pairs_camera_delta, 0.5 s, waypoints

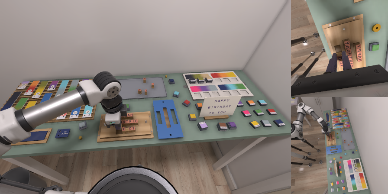R -114 114 567, 0 67 75, -7 -75 66, 16. Base. Head -13 48. Camera 571, 0 -67 -74

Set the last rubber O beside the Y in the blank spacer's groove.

position x=-2 y=+7 z=+2 rotation rx=-0.3 ry=-0.7 rz=-0.8 grip=-7 | base forward=+0 left=+0 turn_left=+0.0
